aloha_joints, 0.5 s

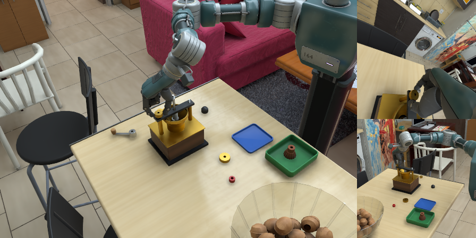R joints 92 43 -82 96 55 -96 82, 623 -190 171, -1 0 -100, 83 -55 -1, 14, tips 16 26 124, 15 67 126, 7 45 63, -10 42 56, -22 41 51. Torso joints 677. Camera 1013 424 796, -45 -59 -67, -76 65 -7
[1.605, 0.756, -1.437, 1.683, 0.966, -1.669, 1.432, 0.15, 0.016, 0.026, 0.124, 0.015, 0.067, 0.126, 0.007, 0.045, 0.063, -0.010, 0.042, 0.056, -0.022, 0.041, 0.051, 0.677]

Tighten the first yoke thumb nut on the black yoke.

[1.536, 0.934, -1.341, 1.622, 1.394, -1.164, 0.278, 0.22, 0.015, 0.021, 0.124, 0.015, 0.072, 0.126, 0.006, 0.043, 0.074, -0.010, 0.041, 0.064, -0.022, 0.039, 0.058, 0.678]
